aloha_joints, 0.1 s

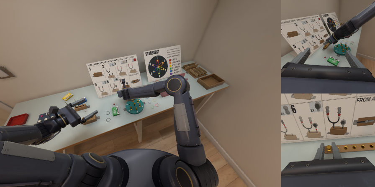R joints -16 66 29 83 67 -39 90, 613 147 63, 70 28 -66, 37 -93 0, 22. L joints 58 3 2 131 73 71 25, 367 301 203, 77 -59 -24, -63 -77 -12, 110. Torso joints 511. Base. Camera 51 1 673, 66 -1 -75, -1 -100 0
[1.019, 0.048, 0.037, 2.290, 1.268, 1.245, 0.429, 1.00, -0.277, 1.159, 0.500, 1.450, 1.164, -0.683, 1.564, 0.20, 0.511, 0.000, 0.000, 0.000]

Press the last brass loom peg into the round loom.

[1.019, 0.048, 0.037, 2.290, 1.268, 1.245, 0.428, 1.00, -0.275, 1.190, 0.491, 1.432, 1.133, -0.675, 1.585, 0.20, 0.511, 0.000, 0.000, 0.000]
